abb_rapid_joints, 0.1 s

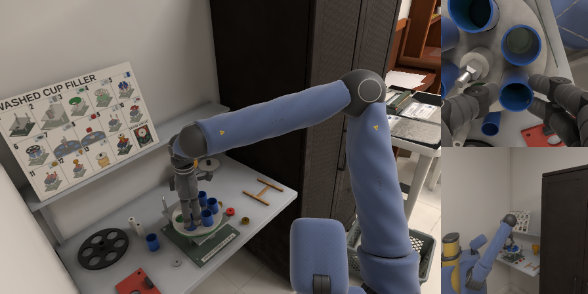R joints 150 6 -99 106 -59 56 21, 464 216 142, -2 7 -100, -100 -4 1, 30, tips 0 -27 176, 15 25 178, -15 25 178. Torso joints 229. Base. Camera -241 216 838, 83 -15 -54, -24 -97 -10
MoveAbsJ [150.2,6.1,-99.0,105.7,-58.9,55.9,21.3], vmax, fine, tool0;
g_MoveTo 29.8;
Set_thumb [0.0,-27.0,176.3];
Set_index [15.2,25.1,177.6];
Set_middle [-15.2,25.5,178.2];
Set_torso [229.3];
Set_base [0.0,0.0,0.0];

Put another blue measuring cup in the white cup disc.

MoveAbsJ [149.8,6.2,-98.8,106.2,-58.8,55.2,21.8], vmax, fine, tool0;
g_MoveTo 14.7;
Set_thumb [0.0,-17.4,173.2];
Set_index [15.2,19.0,175.7];
Set_middle [-15.2,16.1,175.4];
